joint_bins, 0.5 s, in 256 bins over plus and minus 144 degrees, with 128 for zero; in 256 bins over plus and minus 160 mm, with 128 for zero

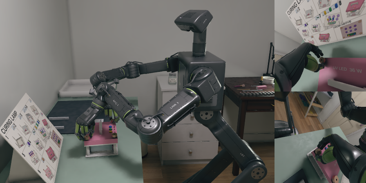R joints 79 15 -79 72 112 -81 -71, 455 27 106, 0 0 -100, -58 82 1, 26, tips 15 26 124, 23 67 125, 6 66 125, -10 40 66, -21 40 59. L joints 60 31 -55 97 27 -105 78, 565 202 107, 0 0 -100, -81 -58 0, 25, tips 15 -27 124, 24 -67 125, 6 -67 125, -10 -41 66, -22 -39 59. Torso joints 385. Base. Camera 358 1273 661, -2 -95 -31, -100 3 -2

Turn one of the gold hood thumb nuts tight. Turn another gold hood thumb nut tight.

127 130 129 131 126 131 133 21 129 137 126 128 122 127 128 122 126 128 128 126 128 128 127 129 131 125 130 131 132 127 26 129 119 126 127 132 127 128 132 127 128 128 126 129 128 126 128 128 128 128
